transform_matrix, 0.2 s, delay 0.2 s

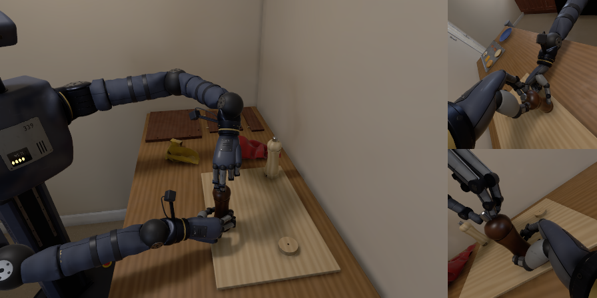R 612 239 934, -10 93 -36, 99 11 1, 39, tips 16 18 124, 24 71 126, 7 73 126, -10 43 56, -22 42 51. L 609 244 1047, 0 1 -100, -40 92 1, 24, tips 15 -27 124, 23 -66 126, 6 -66 126, -10 -42 57, -22 -41 52. Base. Camera 929 -284 1537, -43 74 -52, 86 50 -1
right matrix: -0.046 0.994 -0.100 0.612 0.356 0.109 0.928 0.239 0.933 0.007 -0.359 0.934; gripper: 0.039; thumb: 0.016 0.018 0.124; index: 0.024 0.071 0.126; middle: 0.007 0.073 0.126; ring: -0.010 0.043 0.056; little: -0.022 0.042 0.051
left matrix: -0.918 -0.396 0.000 0.609 -0.396 0.918 0.011 0.244 -0.005 0.010 -1.000 1.047; gripper: 0.024; thumb: 0.015 -0.027 0.124; index: 0.023 -0.066 0.126; middle: 0.006 -0.066 0.126; ring: -0.010 -0.042 0.057; little: -0.022 -0.041 0.052
base: 0.000 0.000 0.000

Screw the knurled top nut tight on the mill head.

right matrix: -0.040 0.994 -0.103 0.612 0.370 0.110 0.922 0.238 0.928 -0.001 -0.373 0.923; gripper: 0.024; thumb: 0.014 0.057 0.110; index: 0.021 0.050 0.119; middle: 0.006 0.053 0.118; little: -0.021 0.041 0.051
left matrix: -0.473 -0.881 0.003 0.610 -0.881 0.473 0.002 0.243 -0.003 -0.002 -1.000 1.045; gripper: 0.028; thumb: 0.015 -0.025 0.124; index: 0.024 -0.068 0.126; middle: 0.006 -0.069 0.126; ring: -0.010 -0.041 0.064; little: -0.021 -0.039 0.058
